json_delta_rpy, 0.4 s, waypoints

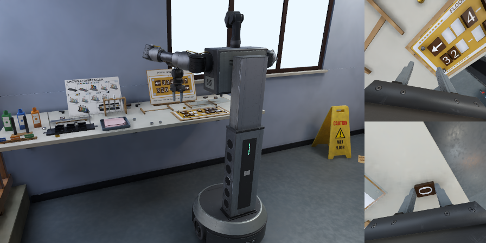R 491 -398 18, 0 0 -100, -41 -91 0, 47. L 441 240 122, 0 0 -100, -84 -54 0, 57. Base. Camera -1374 947 646, 87 -36 -34, -38 -92 -1

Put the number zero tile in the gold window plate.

{"right": {"position": {"x": 0.0, "y": 0.0, "z": 15.4}, "rotation": {"roll": 0.1, "pitch": 0.0, "yaw": 0.0}, "grip": 0.33}, "left": {"position": {"x": 0.2, "y": -0.1, "z": -0.1}, "rotation": {"roll": 0.0, "pitch": 0.0, "yaw": 4.5}}}
